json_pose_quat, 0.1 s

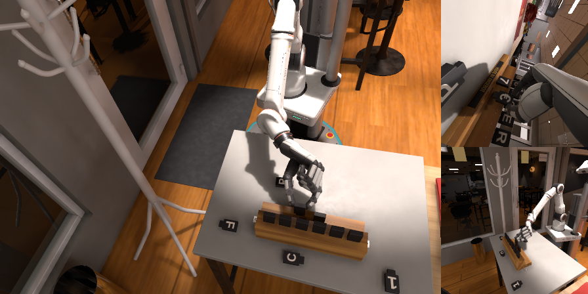R 648 337 958, 89 30 -35, -30 95 4, 16, tips 22 41 176, 21 92 177, 9 64 89, -15 61 80, -31 59 72. Base. Camera 1116 496 1900, -44 -42 -79, -56 82 -13
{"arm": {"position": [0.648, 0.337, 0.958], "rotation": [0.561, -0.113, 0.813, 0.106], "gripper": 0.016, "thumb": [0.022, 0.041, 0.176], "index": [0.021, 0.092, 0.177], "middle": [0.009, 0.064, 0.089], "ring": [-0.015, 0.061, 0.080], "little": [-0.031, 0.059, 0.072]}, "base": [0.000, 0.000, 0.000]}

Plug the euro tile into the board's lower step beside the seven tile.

{"arm": {"position": [0.649, 0.344, 0.953], "rotation": [0.552, -0.083, 0.821, 0.118], "gripper": 0.001, "thumb": [0.023, 0.064, 0.169], "index": [0.025, 0.069, 0.170], "ring": [-0.014, 0.060, 0.079], "little": [-0.030, 0.059, 0.072]}}
